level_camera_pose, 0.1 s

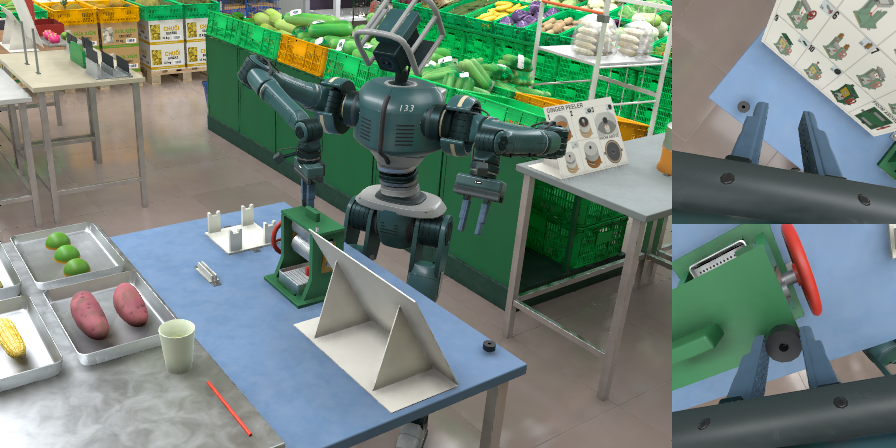R -56 786 1959, 0 100 0, -39 0 92, 30. L 337 696 1596, -21 90 -38, -87 1 50, 31. Base. Camera 1861, 1 40 92, 100 -3 0
R486696740500600500461500592030 L584674649479590462413501550031 B500500500

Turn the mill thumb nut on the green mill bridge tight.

R486696739500600500465500594020
